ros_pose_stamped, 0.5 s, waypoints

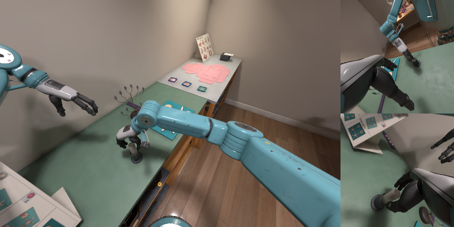R 416 170 121, 0 0 -100, 13 99 0, 47, tips 15 16 124, 21 78 126, 4 78 125. L 481 363 259, -1 1 -100, -9 100 1, 96, tips 15 12 123, 21 -106 124, 4 -107 125. Base. Head 0 44. Camera 155 -1 570, 72 0 -69, 0 -100 0
right_pose: {position: {x: 0.4158, y: 0.1697, z: 0.1205}, orientation: {x: 0.066, y: 0.998, z: -0.001, w: 0.000}}
right_gripper: {position: 0.0468}
right_thumb: {thumb_x: 0.0153, thumb_y: 0.0159, thumb_z: 0.1245}
right_index: {index_x: 0.0211, index_y: 0.0775, index_z: 0.1257}
right_middle: {middle_x: 0.0041, middle_y: 0.0777, middle_z: 0.1253}
left_pose: {position: {x: 0.4807, y: 0.3632, z: 0.2591}, orientation: {x: 0.043, y: -0.999, z: -0.005, w: 0.006}}
left_gripper: {position: 0.0960}
left_thumb: {thumb_x: 0.0150, thumb_y: 0.0121, thumb_z: 0.1231}
left_index: {index_x: 0.0210, index_y: -0.1057, index_z: 0.1242}
left_middle: {middle_x: 0.0036, middle_y: -0.1068, middle_z: 0.1250}
base: {forward: 0.0000, left: 0.0000, turn_left: 0.000}
head: {pan: -0.002, tilt: 0.769}

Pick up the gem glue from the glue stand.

right_pose: {position: {x: 0.4158, y: 0.1697, z: 0.0905}, orientation: {x: 0.066, y: 0.998, z: 0.000, w: 0.001}}
right_gripper: {position: 0.0466}
right_thumb: {thumb_x: 0.0160, thumb_y: 0.0158, thumb_z: 0.1243}
right_index: {index_x: 0.0212, index_y: 0.0767, index_z: 0.1257}
right_middle: {middle_x: 0.0041, middle_y: 0.0779, middle_z: 0.1253}
left_pose: {position: {x: 0.4824, y: 0.3627, z: 0.2581}, orientation: {x: 0.043, y: -0.999, z: -0.002, w: 0.008}}
left_thumb: {thumb_x: 0.0156, thumb_y: 0.0124, thumb_z: 0.1227}
left_index: {index_x: 0.0209, index_y: -0.1068, index_z: 0.1243}
left_middle: {middle_x: 0.0036, middle_y: -0.1068, middle_z: 0.1251}
base: {forward: -0.0001, left: 0.0000, turn_left: 0.000}
head: {pan: -0.004, tilt: 0.770}
